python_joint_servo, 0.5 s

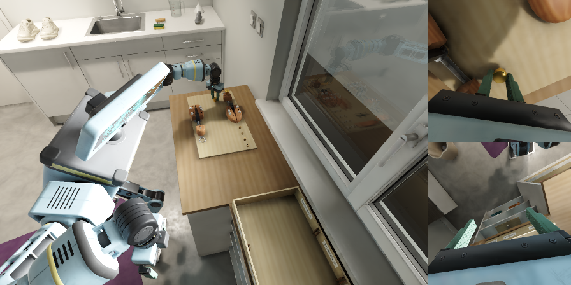R joints 30 119 30 121 -53 94 -139, 362 -353 295, 0 0 -100, 0 100 0, 110. L joints 131 74 -110 56 99 -81 40, 479 690 45, 0 0 -100, -86 51 0, 28. Torso joints 307. Base. Camera 544 -526 945, -5 67 -74, 100 4 -2
right.servo_j([0.521, 2.071, 0.518, 2.119, -0.920, 1.644, -2.418])
right.gripper.move(0.110)
left.servo_j([2.294, 1.283, -1.926, 0.971, 1.730, -1.415, 0.700])
left.gripper.move(0.028)
torso.move(0.307)
base.move(0.000, 0.000, 0.000)

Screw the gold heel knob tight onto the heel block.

left.servo_j([2.436, 1.436, -1.841, 1.413, 1.606, -1.587, 1.250])
left.gripper.move(0.015)
